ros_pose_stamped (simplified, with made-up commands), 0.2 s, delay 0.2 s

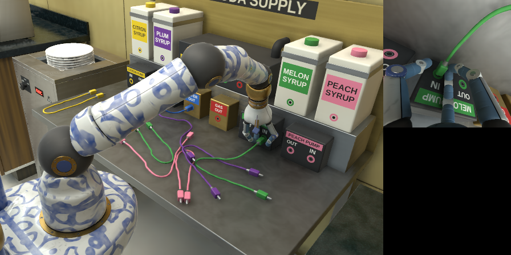R 682 -101 53, 27 4 -96, -1 100 3, 24, tips 0 -42 145, 11 5 148, -3 6 149. Base. Camera -225 -591 648, 66 57 -49, 67 -74 4
pose: {position: {x: 0.6824, y: -0.1014, z: 0.0535}, orientation: {x: -0.003, y: 0.991, z: 0.018, w: 0.134}}
gripper: {position: 0.0242}
thumb: {thumb_x: 0.0000, thumb_y: -0.0418, thumb_z: 0.1449}
index: {index_x: 0.0109, index_y: 0.0051, index_z: 0.1480}
middle: {middle_x: -0.0028, middle_y: 0.0058, middle_z: 0.1492}
base: {forward: 0.0000, left: 0.0000, turn_left: 0.000}

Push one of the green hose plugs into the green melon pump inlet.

pose: {position: {x: 0.6865, y: -0.1000, z: 0.0533}, orientation: {x: 0.000, y: 0.992, z: 0.017, w: 0.127}}
gripper: {position: 0.0236}
thumb: {thumb_x: 0.0000, thumb_y: -0.0338, thumb_z: 0.1459}
index: {index_x: 0.0082, index_y: 0.0050, index_z: 0.1470}
middle: {middle_x: -0.0170, middle_y: -0.0009, middle_z: 0.1487}
base: {forward: 0.0000, left: 0.0001, turn_left: 0.000}
